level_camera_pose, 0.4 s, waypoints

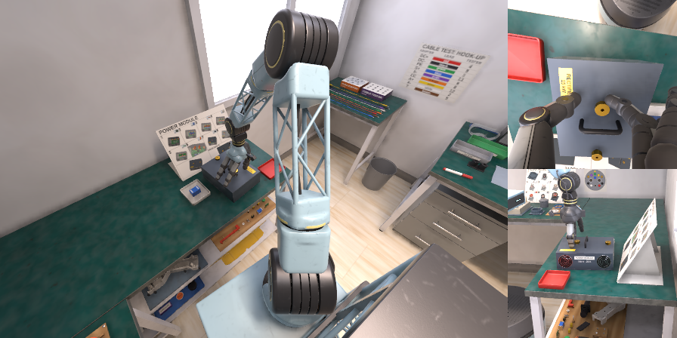R -70 750 707, 0 100 0, -69 0 -72, 42, tips 0 -32 176, 30 125 157, 0 33 178, -30 125 157. Camera 862, 0 73 69, 100 0 0
R483688427500600500431500428042t500500500i500500500m500500500r500500500

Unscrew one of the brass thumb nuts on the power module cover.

R475688419500600500431500428039i500500499m500496499r500500499
